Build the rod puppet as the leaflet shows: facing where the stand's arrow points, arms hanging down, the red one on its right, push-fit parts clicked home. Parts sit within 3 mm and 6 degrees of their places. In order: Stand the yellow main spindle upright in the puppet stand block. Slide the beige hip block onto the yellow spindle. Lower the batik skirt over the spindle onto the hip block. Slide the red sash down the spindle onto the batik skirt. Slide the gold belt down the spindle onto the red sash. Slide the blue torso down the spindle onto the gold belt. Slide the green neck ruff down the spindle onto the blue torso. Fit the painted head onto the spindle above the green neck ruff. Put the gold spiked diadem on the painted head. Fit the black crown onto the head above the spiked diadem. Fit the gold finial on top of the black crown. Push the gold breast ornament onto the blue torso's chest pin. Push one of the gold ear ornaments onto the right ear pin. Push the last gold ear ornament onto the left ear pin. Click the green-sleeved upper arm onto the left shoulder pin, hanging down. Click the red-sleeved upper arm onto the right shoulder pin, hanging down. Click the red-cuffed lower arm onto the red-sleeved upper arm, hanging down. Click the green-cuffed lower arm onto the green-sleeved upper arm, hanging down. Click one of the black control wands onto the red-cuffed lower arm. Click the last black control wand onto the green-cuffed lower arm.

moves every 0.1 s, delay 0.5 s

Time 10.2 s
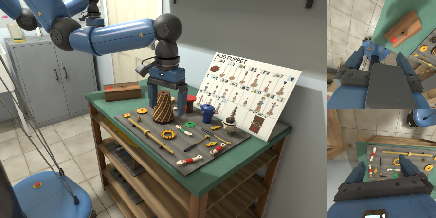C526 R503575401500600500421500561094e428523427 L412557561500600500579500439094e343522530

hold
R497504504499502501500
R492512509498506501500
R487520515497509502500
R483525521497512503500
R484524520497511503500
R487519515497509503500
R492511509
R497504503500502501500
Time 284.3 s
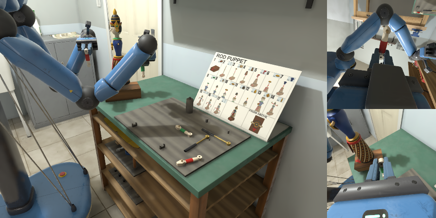C526 R474570521482553583598500521016e424588454 L413555507522517404597500522016e353607546

hold
hold
hold
hold
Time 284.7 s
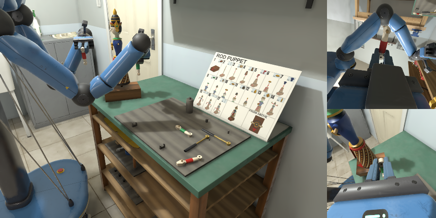C526 R469570529482552583598500521016e419588461 L407555514522517404597500522016e347607553

R491492499504499501500 L504498512498501500500
R481483496508498502500 L509495523497501499500
R472475494511498503500 L515493533496501499500
R467469493514497503500 L519493541494502499500
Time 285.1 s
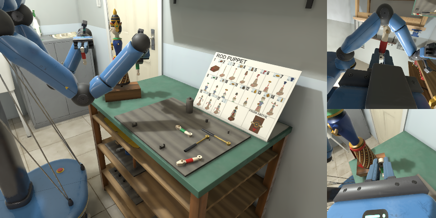C526 R468570528482552583598500521016e418588462 L407555514522518404597500522016e346607554

R468471494514497503500 L520494545494502499500
R473476497511497504500 L521494547495501498500
R481484503507498503500 L522495546495500498500
R488492507504499501500 L524497546495499499500
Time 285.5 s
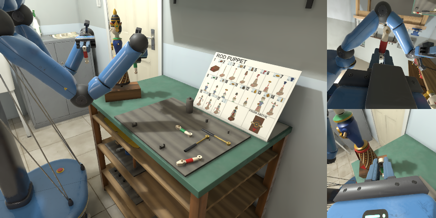C526 R464567528480547586597500522016e416590460 L409554519521515403598500521016e348606556

R494496506502499500500 L525501546497498500500
R498499503 L525504544498496500500
L525506538499495500500
L522507531500496500500
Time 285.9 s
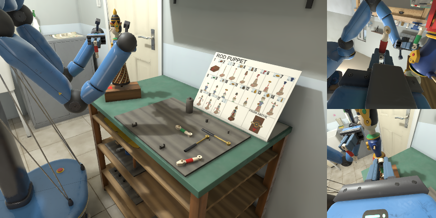C526 R451555526476529592597500526016e411594457 L417551539519506402598500519016e357602565

R500499500 L517505517500497500500
L512503504500497500500
L507501498
hold
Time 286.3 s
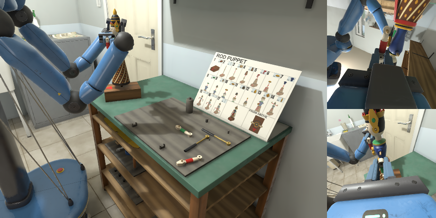C526 R448552528474526593596500527016e410595458 L428551559522500402598500522016e363596576

L500500499
L500500499
hold
hold
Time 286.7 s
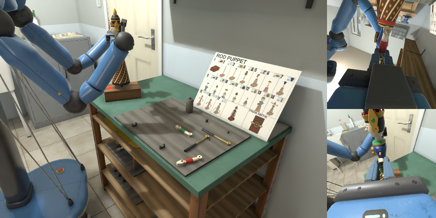C526 R448552528474526593596500527016e410595458 L436554568526500404596500526016e367592580

hold
hold
hold
hold
hold
